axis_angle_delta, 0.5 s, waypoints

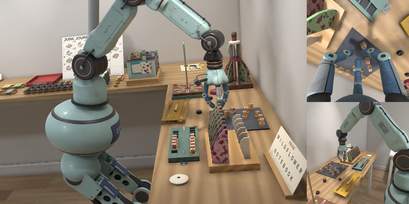R 495 -120 96, 1 0 -100, -19 98 0, 23, tips 0 -20 147, 16 10 146, -17 10 147. Base. Camera 525 -1549 604, -18 93 -31, 98 16 -11

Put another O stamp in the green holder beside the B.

position: 13.7 2.6 -2.4; rotation: 0.08 0.05 1.00 3.2; gripper: 2.2; thumb: 0.0 -0.1 0.0; index: 0.0 0.0 0.0; middle: 0.0 0.0 0.0
base: 0.0 0.0 0.0
